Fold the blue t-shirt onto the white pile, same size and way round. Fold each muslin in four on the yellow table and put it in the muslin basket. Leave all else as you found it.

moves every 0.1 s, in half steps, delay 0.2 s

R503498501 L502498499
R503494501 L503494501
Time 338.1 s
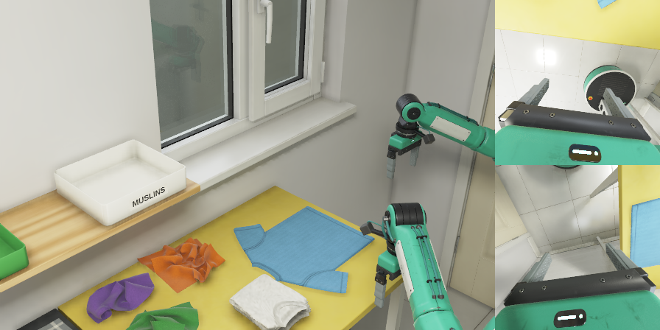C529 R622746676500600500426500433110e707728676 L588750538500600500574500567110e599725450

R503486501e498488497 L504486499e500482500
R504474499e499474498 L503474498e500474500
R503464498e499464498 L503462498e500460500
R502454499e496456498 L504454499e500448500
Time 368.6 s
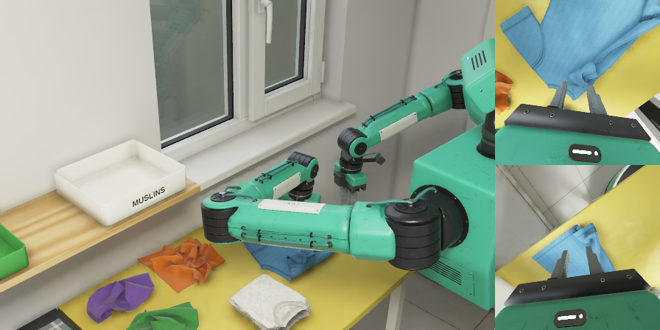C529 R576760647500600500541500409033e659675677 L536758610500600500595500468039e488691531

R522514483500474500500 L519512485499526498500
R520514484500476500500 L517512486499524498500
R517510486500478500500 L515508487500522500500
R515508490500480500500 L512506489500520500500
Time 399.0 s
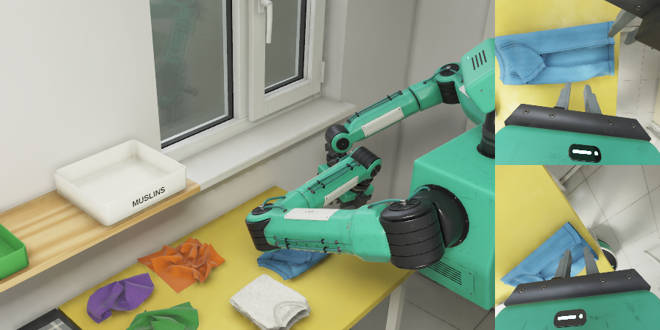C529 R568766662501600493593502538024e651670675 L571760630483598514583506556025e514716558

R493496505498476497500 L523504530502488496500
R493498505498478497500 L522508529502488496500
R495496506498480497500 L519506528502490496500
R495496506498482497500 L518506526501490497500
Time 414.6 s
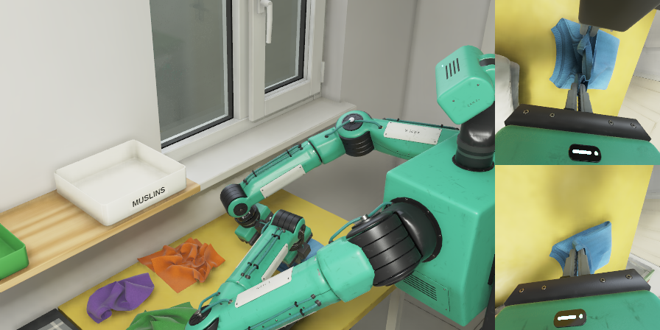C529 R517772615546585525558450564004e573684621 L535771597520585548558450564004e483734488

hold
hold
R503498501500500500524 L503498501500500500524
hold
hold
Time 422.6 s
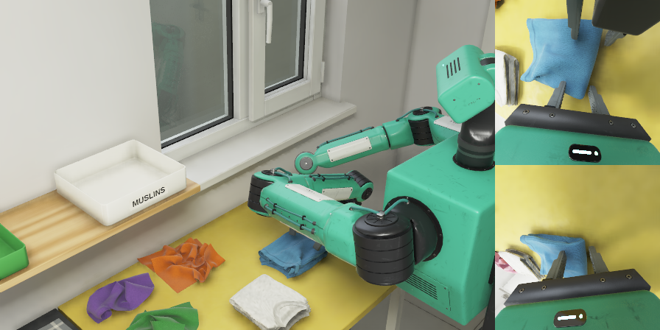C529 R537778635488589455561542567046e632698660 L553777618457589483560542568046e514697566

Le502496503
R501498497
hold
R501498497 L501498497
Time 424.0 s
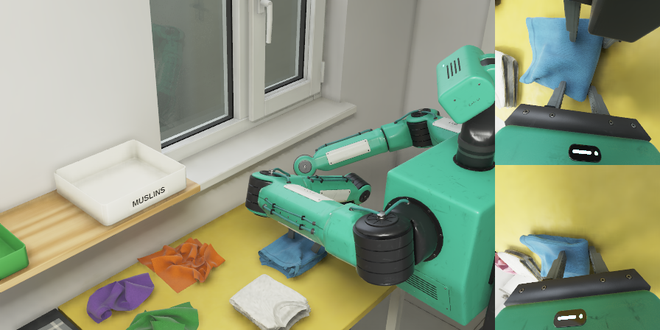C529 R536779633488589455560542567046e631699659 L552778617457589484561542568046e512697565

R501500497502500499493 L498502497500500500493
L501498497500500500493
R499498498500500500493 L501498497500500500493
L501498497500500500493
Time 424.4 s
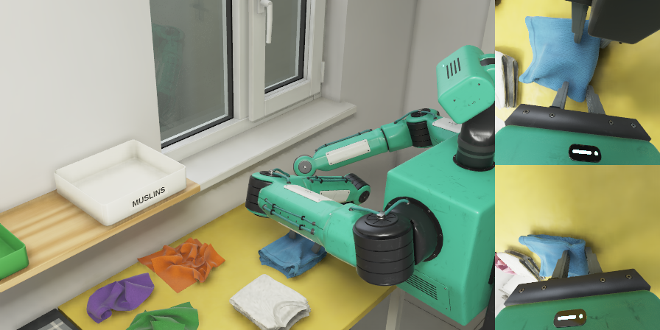C529 R536779633488589455561542568032e631699659 L552779617457589483561542568031e512697565

R501498497500500500493 L501498497500500500493
L501498497500500500493
R501498497501500502493 L501498497500500500493
L501498497500500500493
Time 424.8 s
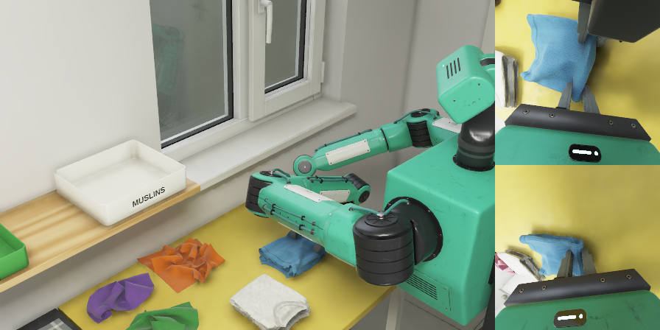C529 R536779633488589455561542567018e630699659 L552779616457589483561542568018e512697565

R501498497500500500496 L501498497500500500495
L501498497500500500496
R501500497500500500497
L499500498500500500497
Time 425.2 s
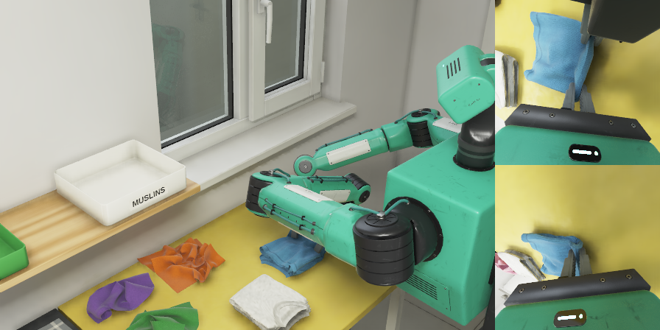C529 R536779633488589455560542568009e631699660 L552778616457589483561542568008e513697565

hold
L501498497
R499498498502500499497
R499498498502500499504
hold
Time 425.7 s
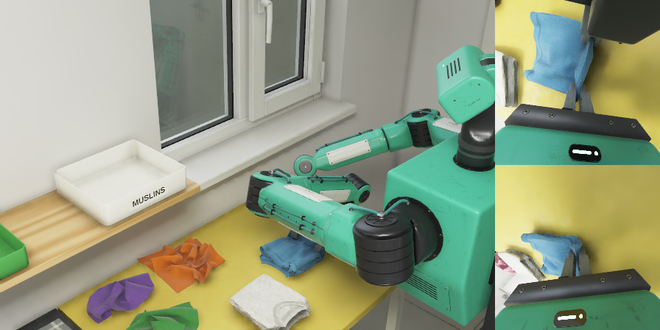C529 R536779633488588455560543567007e631699660 L552778616457589483560542567007e513697565

hold
hold
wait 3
R499494496e490492500 L497494495502500499500
R497488492502500499500e490488500 L495486493
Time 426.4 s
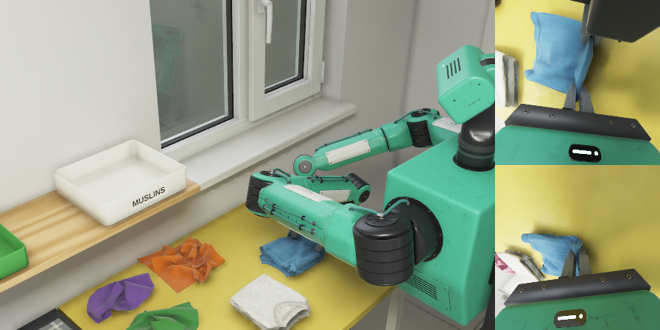C529 R536779633488589455560542568007e631699659 L552778616457589483560542567007e513697565

R494482492503500498500 L496482491503500498500
R494478492505500497500 L496480491503500498500
R493476490 L493476490503500498500
R492474488503500498500 L493474490505500497500
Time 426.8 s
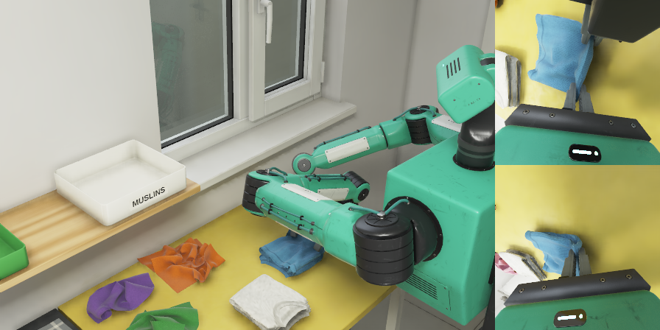C529 R536776632489590457561540568007e629696660 L551776615458590485561540568007e510696564

R492472488504500495500 L492472488504500495500
R491470487504500495500 L491470487504500495500
R490470485505500497500 L491468487505500497500
R491466487505500497500 L490466485505500497500
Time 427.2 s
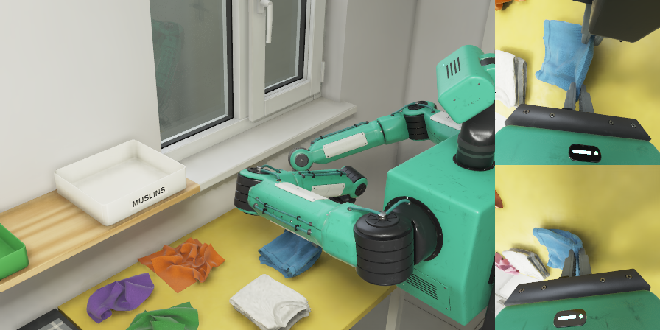C529 R534771630492591459562537569007e627693660 L549770614461591487562536569007e506693562

R491464487507500495500e478474496 L490466485504500495500
R490464485507500495500e472470495 L489464484504500495500
R487462485507500495500 L489462484505500494500e471474479
R488460482505500494500 L488460482505500494500
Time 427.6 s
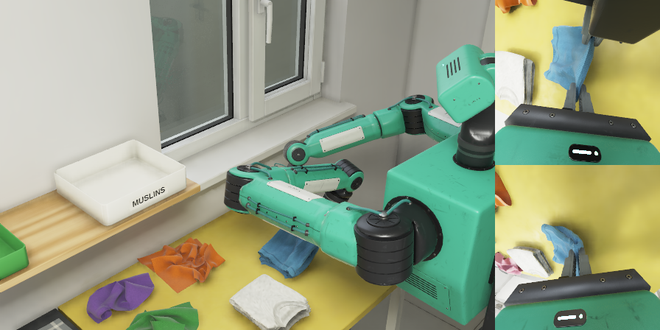C529 R532764628495593463563532571007e624688659 L547763611464593491563532571007e500689558

R488456482507500493500 L486458483505500494500
R486454483507502493500 L488458482507502493500
R486452483507504493500 L485454481507502493500
R485448481509504492500 L484448480507504493500
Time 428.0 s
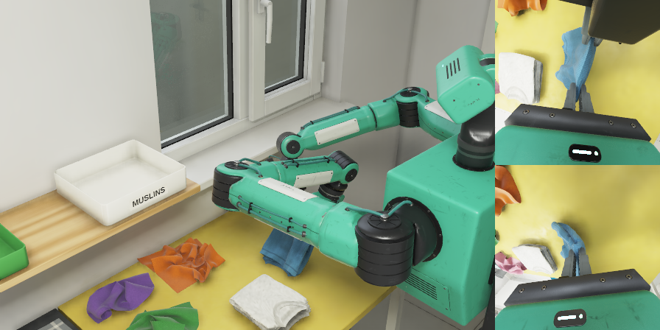C529 R529755624499595468565525572007e619681658 L544754608468595495565525572007e493684553

R485446479510504490500 L484446480509504492500
R484442480510504490500e462456480 L484444480509504492500
R484444480509504492500e464456479 L483448478509504492500
R484448480509506492500e465462478 L483450478509504492500
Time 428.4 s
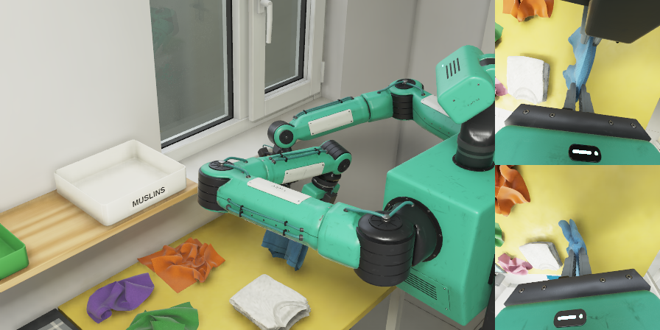C529 R525744621504596474569516571007e613674656 L540743604474597502568517571007e485679544

R486456480510506490500 L481456476509506492500
R486464480510506490500 L481464476509506492500
R490476478507512493500 L482474474506512491500
R494482477505520494500 L484482472504518492500
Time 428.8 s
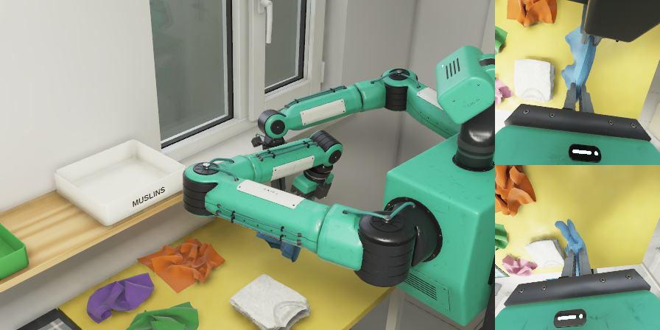C529 R521733617510598480572507569007e606665651 L536733599480598510572507569007e478674534

R500486476504524495500 L487486467503524493500
R505488472501526494500 L490488464503528493500e475496442
R510488469501528494500 L492488460501528494500
R514490464502528496500 L494490456502528496500
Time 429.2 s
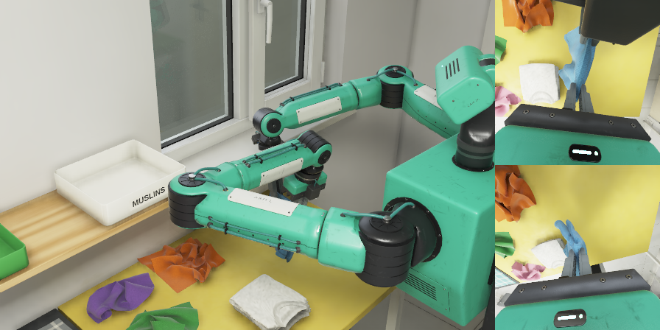C529 R520730611512598482582501557007e602661648 L532729593488598516582501557007e472674522

R517492461502528496500 L495492455501528494500
R520490462503530493500 L496490452501528494500
R521492459503530493500 L498492451501528494500
R523494455501528494500e500484493 L498494451501528494500
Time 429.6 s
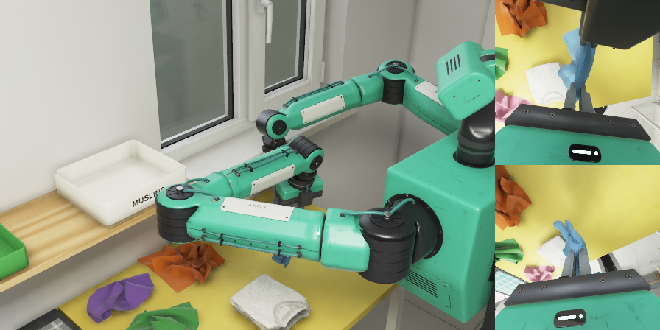C529 R523728604511598481593497538007e602658648 L530727583496598519592497539007e467673509

R524494457502528496500 L498494451501530494500e488508433
R522494458502528496500e499490496 L499494452501528494500e492502432
R519494458501528494500e497492495 L497494453502528496500e492500435
R519498458501526494500e492492491 L497498456501528494500
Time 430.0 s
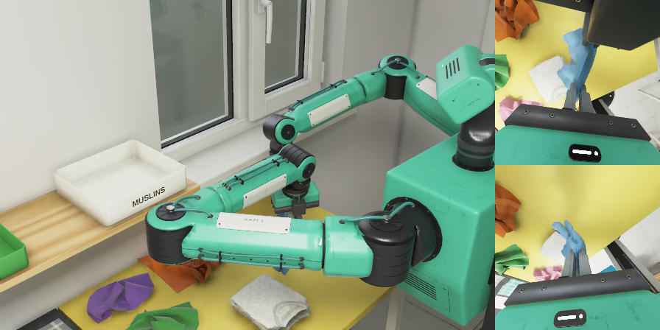C529 R527727594511597480598492517007e602654647 L529726572504598521598492517007e464674495

R516496460499526496500e492490491 L496498459501528494500
R514498461499526496500 L496500462499526496500
R514500461499526496500 L494498463498526497500
R514500461498526497500 L495498465497526495500
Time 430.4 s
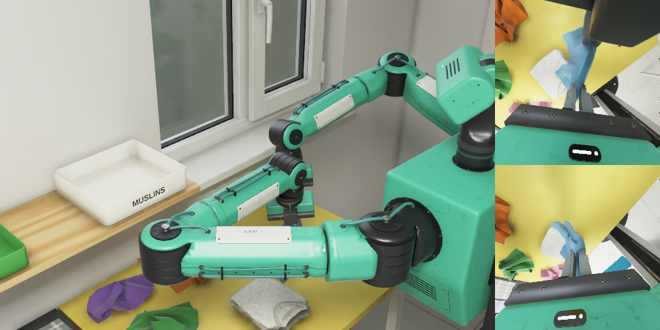C529 R530727585510597479599488496007e601651645 L527726563512597520599489497007e464675480

R513500462498526497500 L497500463497526495500
R513498462497524495500 L496500466498526497500
R513500462497524495500e489490488 L496500466498524497500
R513500462499524496500 L495500467498522497500
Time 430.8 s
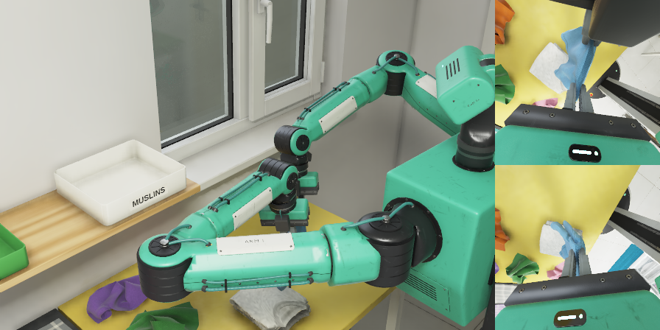C529 R532727576509597476596485477007e600650644 L526726555519597516596485477007e464676470

R513500462499522496500 L496502469499522496500
R511502463498522497500 L497502471499522496500
R511502466498520497500 L498502472498522497500
R511502466499520498500 L497502475498520497500
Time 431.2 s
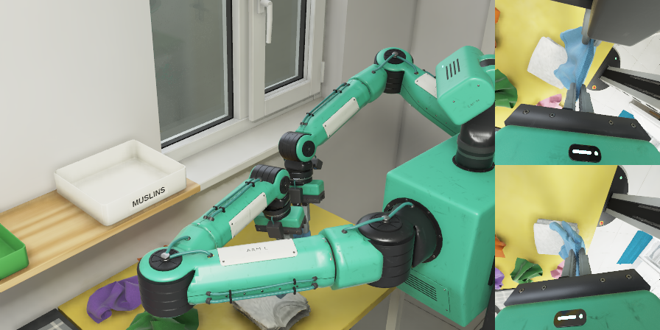C529 R534727568508596473590481461007e597647641 L524727548524596511590482461007e466677462

R511502466499520498500 L497502475498518497500
R510502469498518497500 L497500475498518497500
R510502472498516497500e488490486 L497502478498518497500
R510502472499516496500 L498502480499516498500
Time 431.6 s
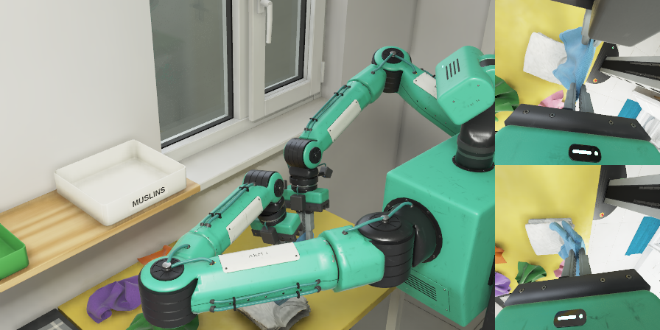C529 R536728560505595471583479448007e595646639 L523728542528596506583479449007e467677456

R508502473501514497500 L499502481499514498500
R507502475499514498500 L499502481499514498500
R508502480499512498500 L499502484499514498500
R508502480499510498500 L499500488499512498500
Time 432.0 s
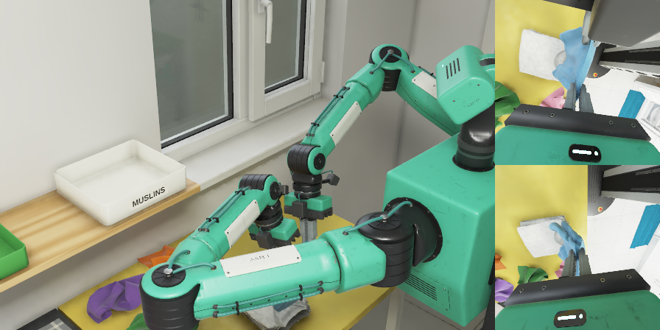C529 R537729554504595470576477439007e593643636 L522729538530595502576477440007e468678452

R508502483499510498500 L499500488499510498500
R505500487499508498500 L499500488499508498500
R504500492500504500500 L503500493
hold
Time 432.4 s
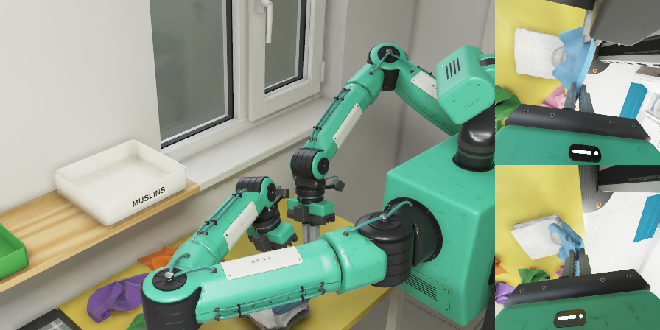C529 R538730550503595468571475434007e591642634 L521729535532595499571476433007e469678450

hold
hold
L502498499
hold
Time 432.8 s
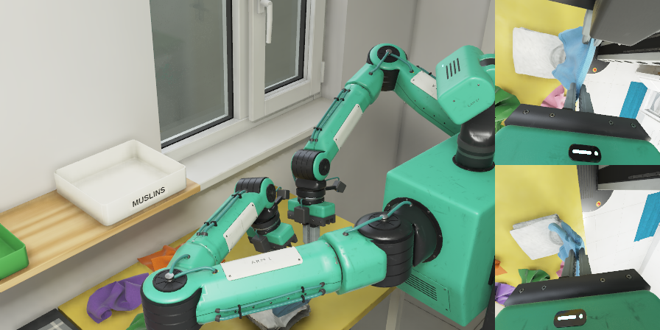C529 R538730549503595468570476433007e591642633 L521729534532595498570475433007e469678449

R506498501
R507498503
hold
hold
